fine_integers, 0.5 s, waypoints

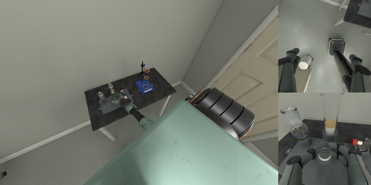R 630 -175 77, 85 7 -53, 8 -100 0, 21, tips 0 -19 144, 12 19 145, -12 20 146. L 313 327 484, 0 0 -100, 0 -100 0, 126, tips 0 75 145, 12 -74 147, -12 -74 147. Base. Camera 110 -45 799, 47 -38 -80, -63 -78 0
62982,-17472,7692,-27057,-1112,-15025,2106,0,-1874,14415,1152,1928,14541,-1152,1955,14587,31327,32707,48417,31406,-10,-25,12610,0,7515,14544,1152,-7410,14652,-1151,-7410,14652,0,0,0

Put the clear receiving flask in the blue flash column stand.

63015,-17494,7738,-27066,-1120,-15012,402,0,705,13162,1151,-162,13789,-1151,-252,13709,31377,32709,48404,31411,-6,-16,12610,0,7515,14544,1151,-7410,14652,-1152,-7410,14652,0,0,0
